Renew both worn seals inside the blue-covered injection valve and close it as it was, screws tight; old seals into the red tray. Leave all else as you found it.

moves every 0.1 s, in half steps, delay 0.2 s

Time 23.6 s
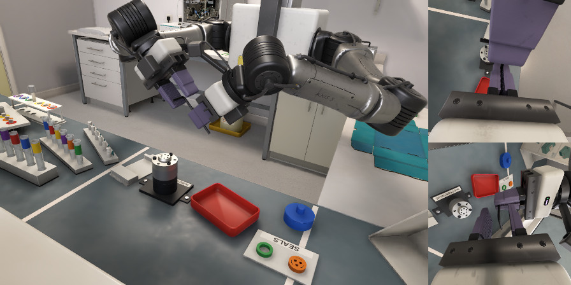C527 R488554389562571467563430466034e437542481 L493562387438571534547500588003e595552397

hold
hold
hold
hold
R500500500500500500466
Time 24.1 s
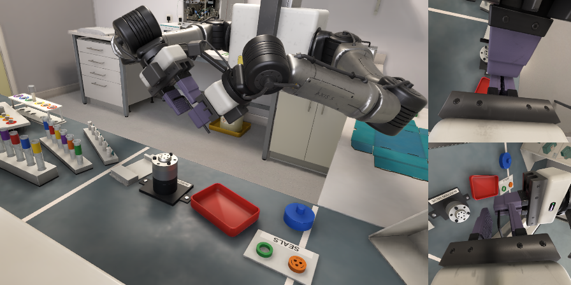C527 R490556388562571466563430467034e439544480 L492562387438571533547500588003e595551397

hold
hold
hold
hold
hold
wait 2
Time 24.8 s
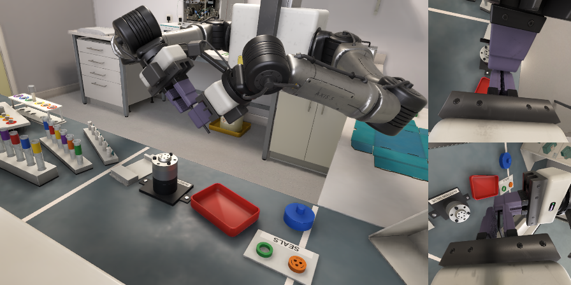C527 R490556388562571466563430467011e439544480 L492562387438571534547500588003e595551397

hold
hold
hold
hold
L500500500500500500515
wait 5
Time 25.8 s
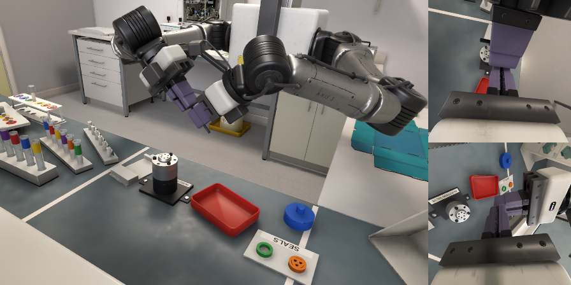C527 R490556388562571466563430467003e439544480 L493562387438570534547500588005e596552397

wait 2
L508490496
L518480491500500500540
L525478483499494497540
L526482477498488493540
L526488473495478490540
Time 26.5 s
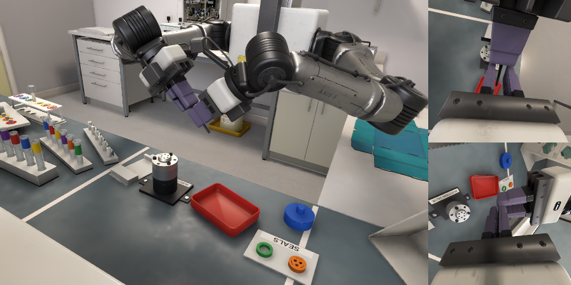C527 R490556388562571466563430467003e439544480 L494560386438571534547500588018e597551397

L525494470494470487540
L523500468495466484540
L523502468495466484533e520468498
R498500499501504503500 L523502470497466484500e513472498
R496502499504510506500 L523504470497464482500e513476500
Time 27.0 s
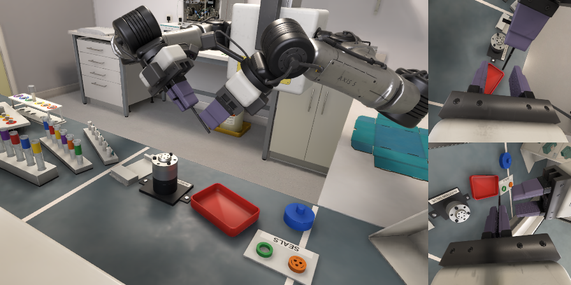C527 R490556388562571466563429467003e439544480 L501558379440578518528500596048e602546396

R494502500507518511500 L520506471500464481500
R489502501510524516500 L520504471499466483500
R487500500511528516500 L519506473499466483500
R487504500515530518500 L521506473501466484500
R489504503517532518500 L521506473504466482500
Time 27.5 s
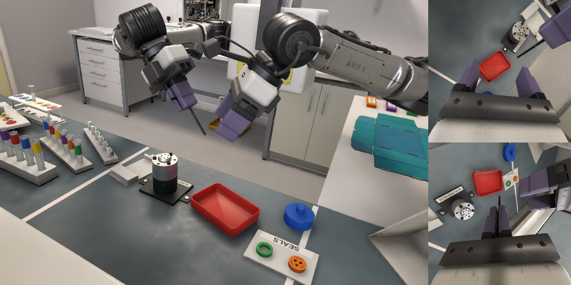C527 R488556388553577463563436456003e438540480 L506559371450587499496499600072e604539396

R489502503517530518500 L521506473504464482500
R489504503518530516500 L519506475506464483500
R487504502518530514500 L519506475506466483500
R489504503519532513500e518466489 L521506475508466484500
R488504504519532513500 L521506475507466485500
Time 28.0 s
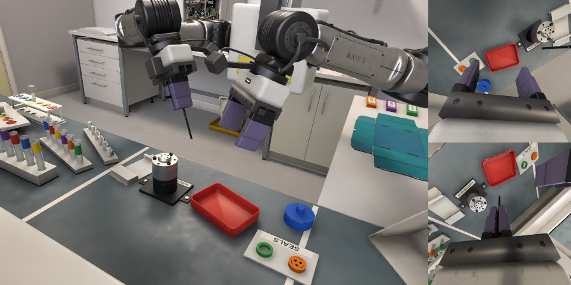C527 R485557389529589464556454431003e440532479 L512560364467594488465500594072e602535396

R490504505520530511500 L521508475509466486500
R490506505522530511500 L520508477509466486500e482482503
R490508505522530509500 L520506477511466487500e479486501
R490506505523530507500 L520504477513466487500e477494501
R490506505522532505500 L518506478513466487500e476494503
